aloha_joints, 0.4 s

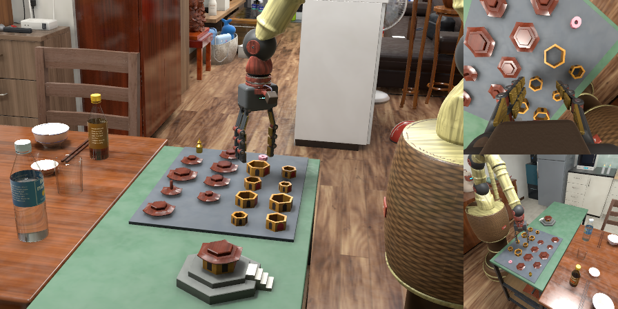R joints 13 18 36 97 1 30 40, 532 -115 99, -1 1 -100, -82 -57 0, 72. Torso joints 227. Base. Camera 337 1301 649, 17 -92 -37, -98 -19 2
[0.234, 0.311, 0.631, 1.688, 0.025, 0.516, 0.706, 0.55, 0.227, 0.000, 0.000, 0.000]

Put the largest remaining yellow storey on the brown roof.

[0.359, 0.380, 0.623, 1.620, 0.006, 0.523, 0.632, 0.55, 0.227, 0.000, 0.000, 0.000]
